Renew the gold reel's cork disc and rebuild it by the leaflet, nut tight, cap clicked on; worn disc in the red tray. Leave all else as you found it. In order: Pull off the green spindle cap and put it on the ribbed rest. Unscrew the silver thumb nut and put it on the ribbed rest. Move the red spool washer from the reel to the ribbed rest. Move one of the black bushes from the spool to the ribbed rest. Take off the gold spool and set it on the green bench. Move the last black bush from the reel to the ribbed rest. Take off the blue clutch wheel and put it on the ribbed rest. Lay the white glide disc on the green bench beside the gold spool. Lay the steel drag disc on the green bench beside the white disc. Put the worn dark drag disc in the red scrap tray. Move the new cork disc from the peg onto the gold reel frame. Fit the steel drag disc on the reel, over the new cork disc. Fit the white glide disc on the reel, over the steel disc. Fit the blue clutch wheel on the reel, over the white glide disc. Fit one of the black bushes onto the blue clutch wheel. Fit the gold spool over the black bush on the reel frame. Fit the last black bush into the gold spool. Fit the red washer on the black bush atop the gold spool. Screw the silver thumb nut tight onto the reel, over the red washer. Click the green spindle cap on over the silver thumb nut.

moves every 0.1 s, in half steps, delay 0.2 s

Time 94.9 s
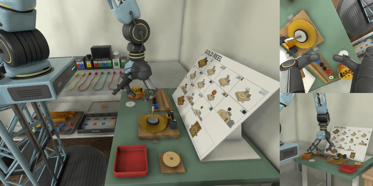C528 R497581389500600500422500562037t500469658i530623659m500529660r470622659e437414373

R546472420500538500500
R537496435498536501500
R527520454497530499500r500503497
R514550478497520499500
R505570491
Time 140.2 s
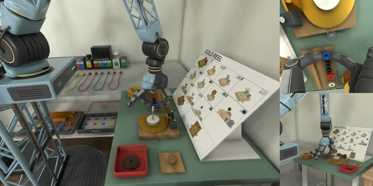C528 R513600404500600500402500521022t500476659i530625657m500521660r470625657e464431375

Rt500504498i500493506m500495498r500492506
R500492500i500492506m500494498r500492506
R500486500t500505498i500492506m500493497r500492506
R500480500i500492506r500492505
R499480498500502500500i500492505r500492505
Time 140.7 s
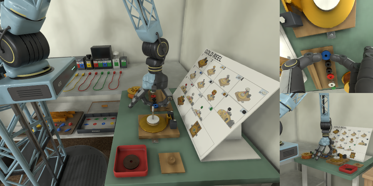C528 R513600404500600500402500521022t500475658i530615665m500521660r470614665e463430375

R499474498500506500500i500493504r500492505
R497468495501510502500i500496502r500492505
R497458484501520502500i500495503r500492505
R496452469500528500500i500494503r500493503
R494450456500534500500
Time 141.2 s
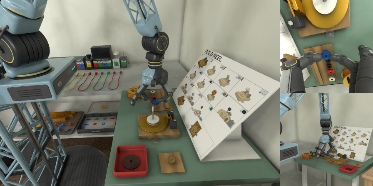C528 R513593403500600500403500525022t500476658i530605671m500521660r470602673e457426373

R492456446500536500500
R491462440500538500500i500496502r500498501
R489464436500538500500
R488464435501538502500
R490466434501538502500
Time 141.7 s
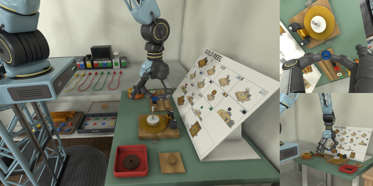C528 R511582391500600500416500554022t500476658i530598675m500521660r470596675e445418371

R491470435500538500500
R489476441500536500500
R492488451500532500500
R495496462498526501500
R498504479498518501500
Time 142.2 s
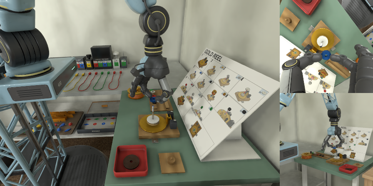C528 R509574375500600501438500578022t500476658i530597676m500521660r470595676e436414368

R499506489498512501500
R498508496500506500500
R499506498
hold
hold
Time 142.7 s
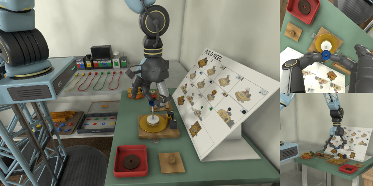C528 R508576371500600500448500586022t500476658i530597676m500521660r470595676e437415368

hold
R501504502
R501510502
R501510502
R500506500
R498504501
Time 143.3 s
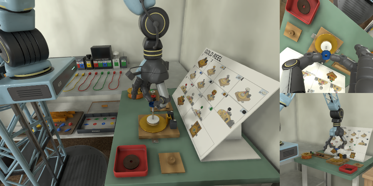C528 R508577371500600500448500585022t500476658i530597676m500521660r470595676e439416368

R500506500
R500504500
hold
hold
R500506500
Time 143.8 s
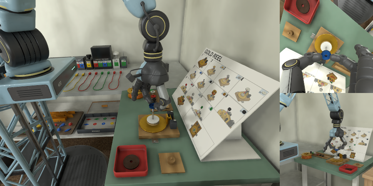C528 R508578371500600500448500585022t500476658i530597676m500521660r470595676e439416368

R500516500
R500532500
R500546500
R500554500
R500552500
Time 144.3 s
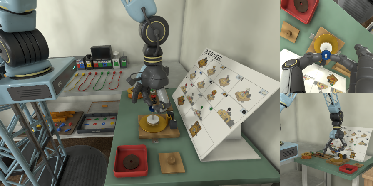C528 R508584371500600500448500586022t500476658i530597676m500521660r470595676e444419366

R500538500
R498524501
R498512501
R500506500
hold
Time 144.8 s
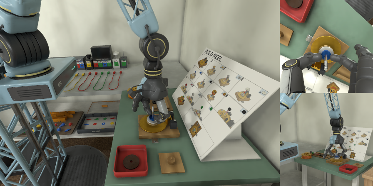C528 R508593371500600500448500586022t500476658i530597676m500521660r470595676e450423365

R500502500
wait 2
Rt500502499i500499500m500497499
R500500500t500501500i500499500m500499500
Rt500499500i500501500m500501500
R500496500i500501500
R500480500t500498500m500502500e486488511
R500460500t500497500i500508496m500504500r500508496e471476514
R498442501i500516491r500517491e457468512
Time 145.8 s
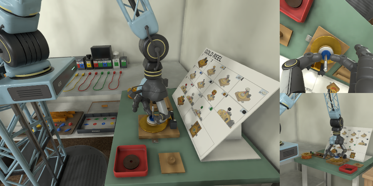C528 R508592371500600500448500586023t500475658i530597676m500521660r470595676e450423366

R500434500t500499500i500516490r500517490e451468508
R501446502500498500500i500513491r500516490
R501464506500492500500t500504500i500515488m500498500r500516488
R502482521500482500500t500502500m500499500
R504492536500472500500t500503499i500505496m500497499r500504496
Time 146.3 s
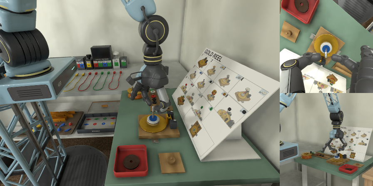C528 R508580371500600500448500585029t500473658i530612667m500525660r470612667e441416368

R507500552500466500500t500501500i500503497m500499500r500503497
R508508558500462500500t500499500
R507516565500460500500t500501499i500499500m500497499r500501500
R508520567500462500500t500501500i500502499m500499501r500501499
R509522569500462500500t500501500i500501499m500499500
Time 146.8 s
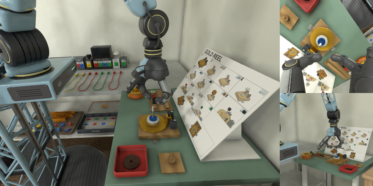C528 R510578382500600500426500568024t500475658i530624658m500523660r470624657e442416371

R508522567500462500500t500502499i500498502m500497499r500498501
R508522567500462500500t500499500i500501500m500500501r500503497
R508522567500462500500t500501499i500499501m500497499r500503497
R507524565500460500500t500501501i500502498m500501501r500506495
R506528559500462500500i500501499r500503497
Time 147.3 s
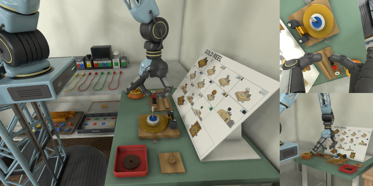C528 R512584399500600500408500539021t500476657i530623658m500520660r470619662e450421374

R506530548500466500500r500505496
R504530536500472500500r500503497
R503526521502480499500
R503518510502488499500
R501510502
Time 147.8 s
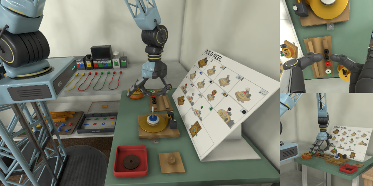C528 R513590411500600499401500512020t500477658i530624657m500521660r470624658e458425377

R498506501500498500500
hold
R500502500
hold
hold
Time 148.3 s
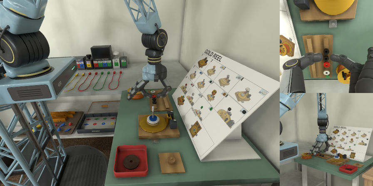C528 R513593412500600500400500506020t500477658i530624657m500521660r470625657e461427377

R498516501
R498532501
R499536503
R501526502t500502500m500498500
R498516501500502500500t500505500m500495500
R499508498500504500500
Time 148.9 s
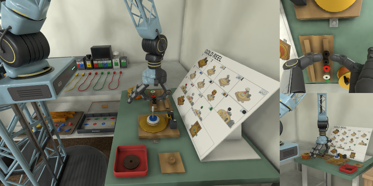C528 R513599413500600500400500506020t500477658i530624657m500520660r470625657e465431378

Rt500504500m500495500
R500500500t500499500m500499500
Rt500500498i500498502m500497498r500498502
Rt500502498i500494505m500494497r500493506
Ri500493506m500496498
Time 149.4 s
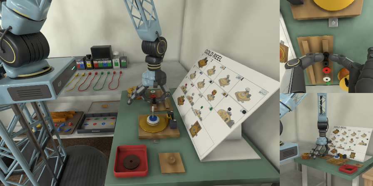C528 R513601412500600500400500508013t500480658i530624657m500516660r470625657e466431378

R500498500t500504498i500492506m500495498r500492506
R500492500i500492506r500492506
R500484500i500492506r500492506
R500480500i500492505r500492505
R499480498i500492505r500492505
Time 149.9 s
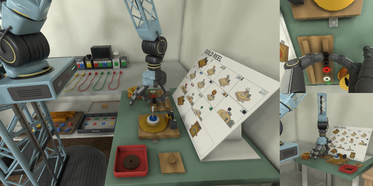C528 R513599413500600500400500508013t500480658i530613666m500516660r470613666e465430378

R499476498500504500500i500492505r500492505
R499470494500510500500i500492505r500492505
R498462483500520500500i500492505r500492505
R496458469500528500500i500492504r500493503
R494456456500534500500
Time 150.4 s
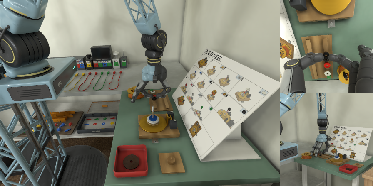C528 R513593412500600500401500512013t500480658i530603672m500516660r470603673e461427377

R493460445501538502500
R494468438501538502500i500497501r500497501
R492474433500538500500
R492474433500538500500
R491474431500538500500
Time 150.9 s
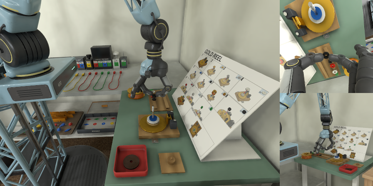C528 R511583397500600500411500545013t500480658i530595676m500516660r470595676e448420373

R493474430500536500500
R492476433500536500500
R493476435498538501500
R492480437498538501500
R494488445500532500500
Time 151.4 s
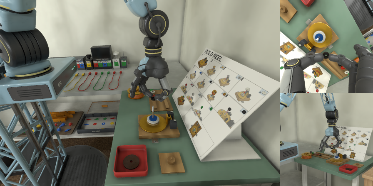C528 R509577380500600500431500572013t500480658i530594676m500516660r470595676e439415370

R494494456500526500500
R498500472500518500500
R500504487498512501500
R500504496498506501500
R499504498
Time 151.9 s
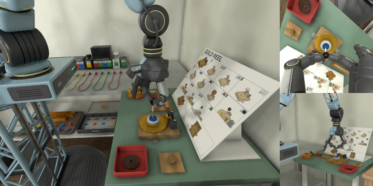C528 R508575371500600500447500585013t500480658i530594676m500516660r470595676e437415368

hold
hold
hold
R500506500
R500510500
R501510502
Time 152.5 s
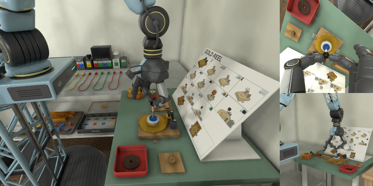C528 R508576370500600499448500586013t500480658i530594676m500516660r470595676e438415369

R500506500
R500506500
R500506500502502499500
hold
hold
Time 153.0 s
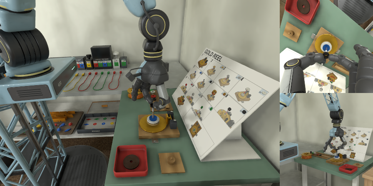C528 R508578370500600499448500586013t500480658i530594676m500516660r470595676e439416368

hold
R500508500
R500516500
R500530500
R500540500
